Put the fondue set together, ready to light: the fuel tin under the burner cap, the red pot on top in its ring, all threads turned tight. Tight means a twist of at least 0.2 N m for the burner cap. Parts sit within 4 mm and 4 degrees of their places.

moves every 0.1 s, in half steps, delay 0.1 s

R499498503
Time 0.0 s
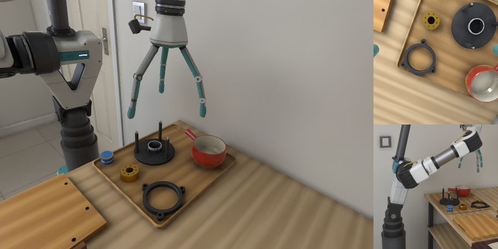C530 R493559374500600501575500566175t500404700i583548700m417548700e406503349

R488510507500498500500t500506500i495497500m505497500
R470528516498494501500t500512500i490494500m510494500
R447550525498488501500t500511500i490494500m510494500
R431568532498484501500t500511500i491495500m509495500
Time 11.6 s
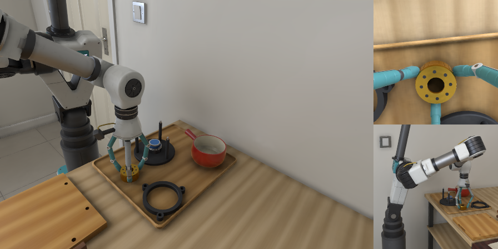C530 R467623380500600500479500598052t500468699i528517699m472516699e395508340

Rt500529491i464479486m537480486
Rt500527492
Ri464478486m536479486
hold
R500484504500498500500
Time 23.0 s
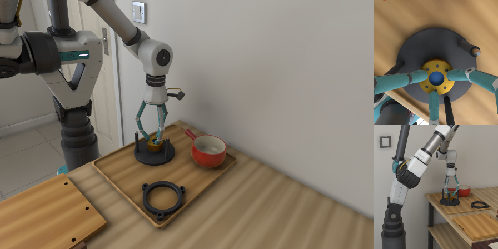C530 R482611412500600500457500410032t500480700i519514701m479509701e416480386

R499498503500364500500i498497499m503501499
R501498502500364500500
R502500503500364500500e505558431
R501500502500362500500
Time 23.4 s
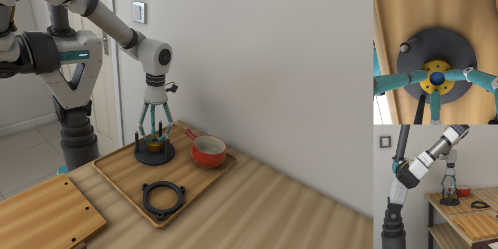C530 R482611412500600500534500406029t500480700i518511700m482510700e416488372

R499498503500362500500e505556446
R499498503498362501500
R501498502498364501500e504552456
R502498503501364502500
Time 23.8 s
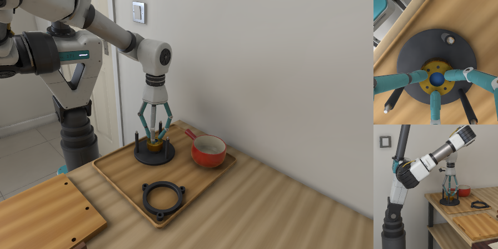C530 R482611412500600499595500469028t500480700i518511700m482510700e417499361

R501500502501364502500e503550463
R501500502501362502500
R499500503500362500500
R500498504500362500500e504546472
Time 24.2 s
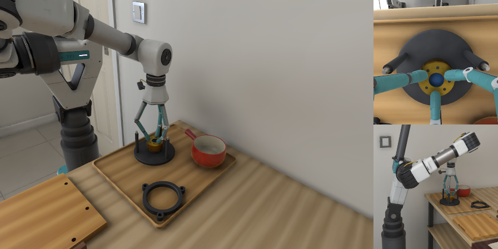C530 R482611412500600500589500546028t500480700i518511700m482510700e418508354

R499500503498362501500
R499498503498362501500
R499500503498362501500e505542481
R501500502500364500500
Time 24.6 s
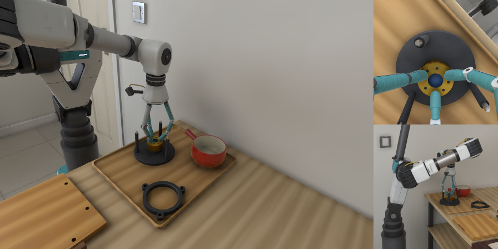C530 R482611412500600500537500593028t500480700i518511700m482510700e418513352

R501498502500364500500e502536485
R502498503500364500500
R499498503500362500500e504538488
R499498503498362501500
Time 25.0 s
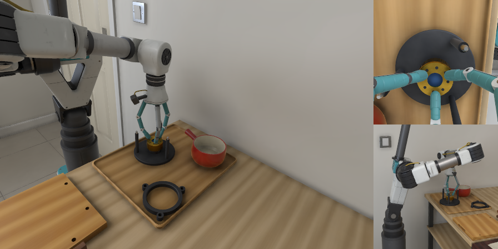C530 R482611412500600500451500587028t500480700i518511700m482510700e419521348

R499498503498362501500e503532489
R499500503498366501500
R501506502500398500500
R499514503500442500500
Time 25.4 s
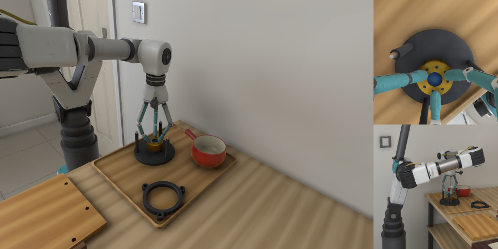C530 R482611412500600499406500535028t500480700i518511700m482510700e420525347

R499514503
Ri500499500
Rm501501500
hold
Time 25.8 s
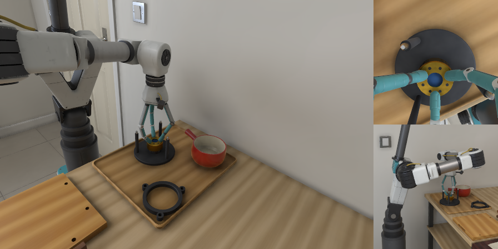C530 R482612412501600500402501519028t500480700i518511699m482509699e420528346

Ri500498500
Rt500499500m501502501
R499510503501516502500e501498502
R501510502501556502500e500488504
R501510502500598500500t500499500i500498501
R501510502500624500500
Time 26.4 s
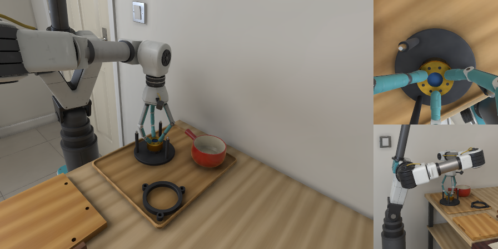C530 R482612412500600500406500535028t500480699i519510699m483511699e420526347

R499510503500634500500i499499501e498476508
R499510503500638500500i499499501m499500501
R499510503498638501500
R499510503500638500500i498500501e500476512
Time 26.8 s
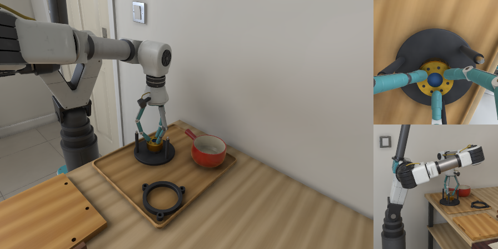C530 R482612412500600500456500590028t500479699i519509699m483511699e419521349

R501510502500638500500i498502501m498499501e498470513
R500510500500638500500e498466515
R500510500498638501500i498503501
R500510500498638501500
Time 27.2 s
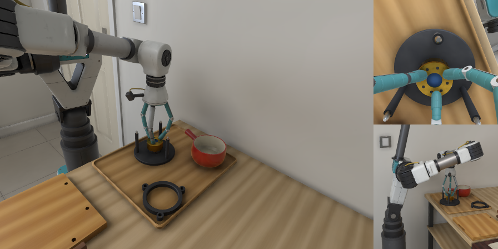C530 R482612413500600500533500595028t500479699i518508699m483511699e419515351

R498510501498638501500e501470518
R498510501500638500500i499503501m498498501e498464520
R498510501500638500500t500501500e496462521
R498510501500638500500i499504501e497458525
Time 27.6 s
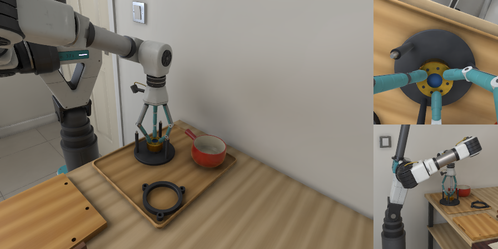C530 R483612413500600500590500543028t500479699i517509699m482511699e418509354

R498510501498638501500
R498510501498638501500m499497501
R497510502498638501500e502460534
R496510500500638500500i500503501e499456538
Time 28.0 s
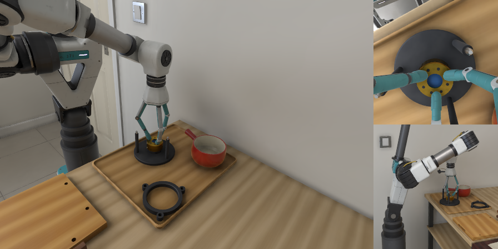C530 R483612413501600500594499467028t500480699i517510699m482511700e418502360

R496510500500638500500e501454544
R496510500501638502500i501503501m499496501e499454545
R497510502501638502500m499496501
R497510502500638500500t500499501
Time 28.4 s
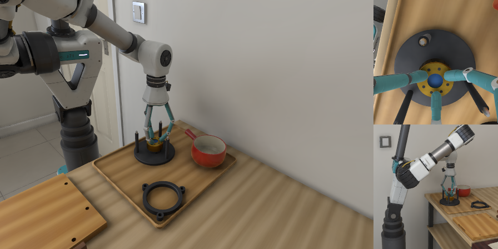C530 R483612412500600499543499410028t500480699i517511699m482511700e418493368

R498508504500616500500i500502501
R498500504500562500500t500499500
R498494504501504502500i500501501e496498498
R498494504501458502500m498497500
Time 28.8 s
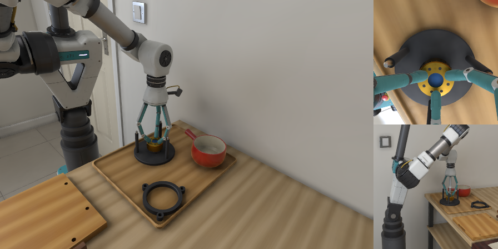C530 R483612412500600499489499401028t500479700i518512700m483509700e417489373

R498494504500434500500
R499498503500424500500i500498499m501502499
R500498500500420500500t500497500i503500499m498505499e501534462
R501498502500418500500t500491500i508503499m493507500
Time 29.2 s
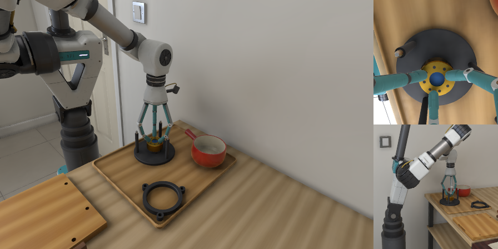C530 R482611412500600500525500403029t500479699i518511700m482509700e417493367

R499496503500416500500t500486500i512506500m488508500
R499496503500416500500t500484500i514508500m486508500e501534467
R499498503500416500500t500490500
R501498502500416500500m495503500
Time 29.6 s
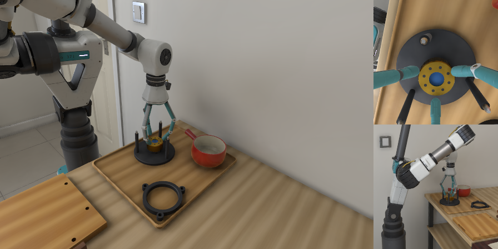C530 R482611412500600500563500423058t500464700i530517700m469517700e417497363

R501500502500416500500e506536475
R501500502498416501500
R500506504498426501500
R499520503500450500500
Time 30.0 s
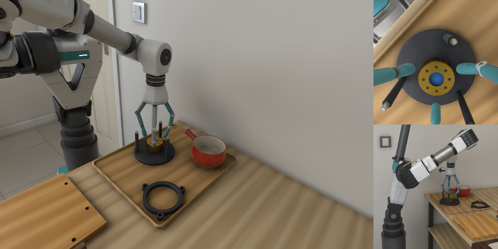C530 R482611412500600500595500468068t500459700i535520700m465520700e418503358

R499530503
R501530502
R500522504t500505500i496498500m504498500
R499512503t500510500i491495500m509495500
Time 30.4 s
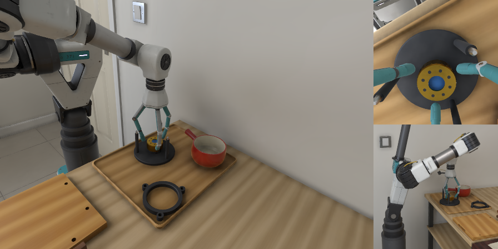C530 R482616412500600500599500483068t500460700i535520700m465520700e419507356

R499506503t500511500i490494500m510494500
Rt500506498i492495498m508495498
Rt500515496i479488494m521488494
Rt500526492i466481487m534480487
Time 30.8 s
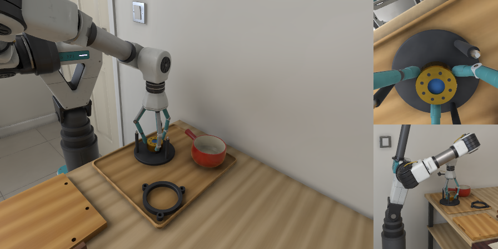C530 R482617412501600500599500483053t500468699i529516700m471517699e419507356

Rt500529491i463479485m538479485
Rt500528491
hold
Rt500527492
R501498502498502501500i463480486
R501498502498528501500e501488509
R501500502500562500500
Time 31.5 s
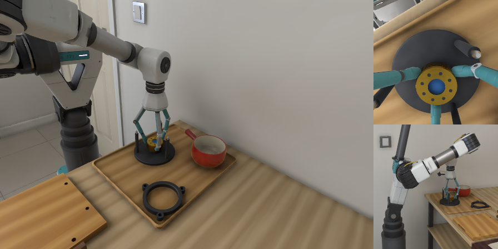C530 R482617412500600500598500480051t500470698i528516699m472517699e420507357

R501500502500590500500e503472524
R501502502500600500500i461482485m536477486
R501502502500578500500
R502500503500546500500i459485485m533475486
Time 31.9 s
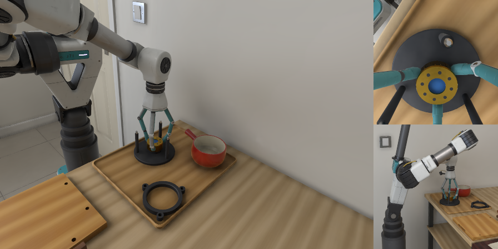C530 R482617412500600500576500435051t500470698i530514699m474519699e420502361

R501500502
Ri458487485m532473486
hold
Rt500526492i456489485m530472486
Rt500516496i474491493m519483494
Rt500503499i495499499m503497499
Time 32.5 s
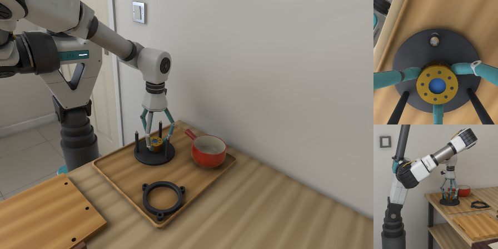C530 R482617412500600500571500430051t500470698i531513699m475519698e419501361

R502498503t500499500i501500500m499500500
Rt500499500i501501500m499501500
Rt500499500i501501500m499501500
Rt500498500i502502500m498501500
Rt500495500i503504500m495501500
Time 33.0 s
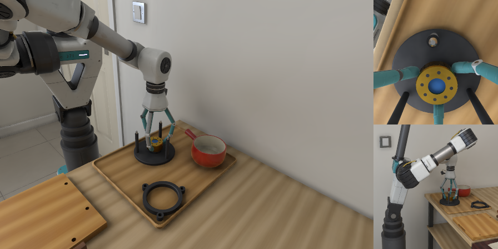C530 R482617412500600500570500429057t500467698i533514699m472521699e420501361

R499496503t500495501i501504501m495499501
R500488500t500495501i501504501m494499501
R499466498500502500500t500491501i505506500m491502500
R503442486t500487500i510507500m488506500e474482492
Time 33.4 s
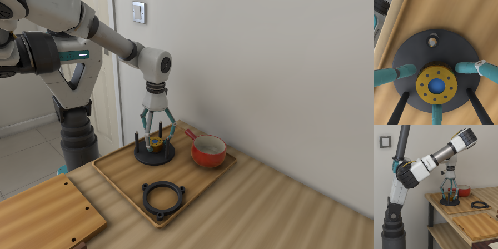C530 R482617412500600500570500429066t500461699i535519700m467521699e419501361

R508420467t500484500i514509500m486508500e462476488
R515418440500502500500t500484500i514509500m485508500
R520438413t500484500i514509500m486508500
R524466392
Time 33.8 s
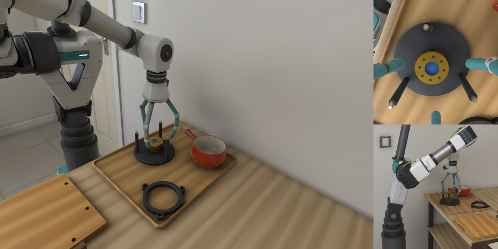C530 R484604405501600500569500428109t500439699i553531700m447531700e412497358

R527492381499502503500e475528459
R529506377498504501500
R529512377
R527518379
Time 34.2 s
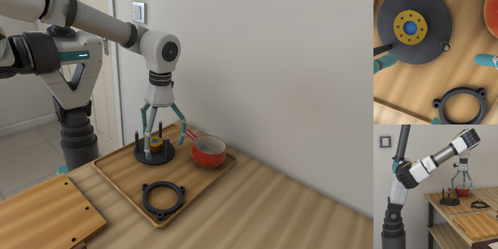C530 R489602385500600500568500427124t500431699i559535700m441534700e408503351

R527522379498502501500e496542470
R526530391e501544474
R521538415e508540481
R514540442499502498500
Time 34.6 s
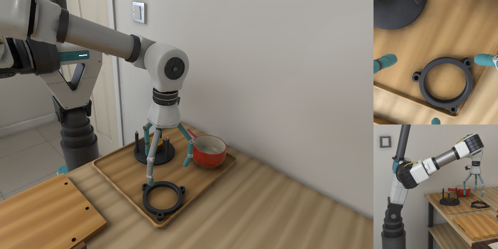C530 R493607365499600500567501426124t500431699i559535700m441534700e408510346

R507528470
hold
hold
hold
